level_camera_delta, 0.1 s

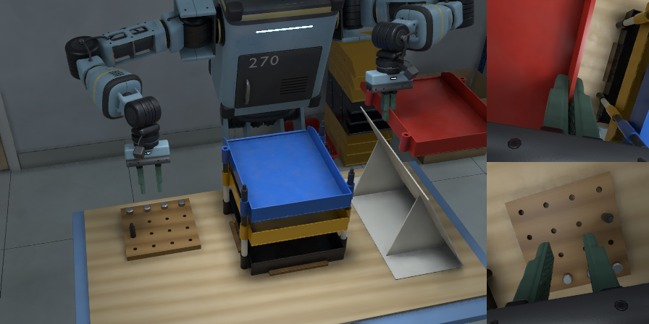R -241 1058 1282, 5 97 -25, -98 0 -18, 32. L 377 903 1388, 6 97 -25, -97 0 -23, 3. Base. Camera 1240, 0 60 80, 100 0 0

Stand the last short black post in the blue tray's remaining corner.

R462536487500504500500 L500499500500500499498 B500500500
